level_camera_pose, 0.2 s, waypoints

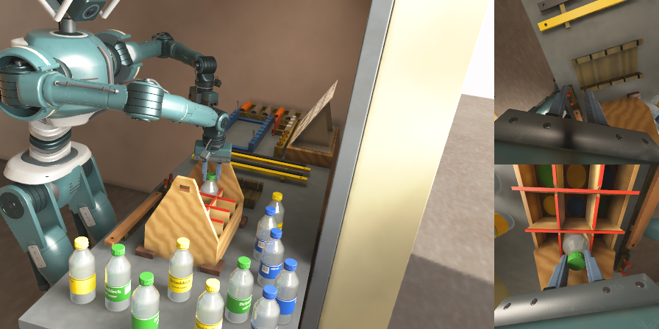R -43 616 1289, 1 99 17, -100 1 -1, 29. L -106 533 1580, 0 100 0, 72 0 -70, 32. Base. Camera 1539, 5 40 92, 99 -12 0
R489654572501599517400501499029 L474633645500600500572500430032 B500500500

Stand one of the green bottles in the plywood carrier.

R489655572501599517400501499056
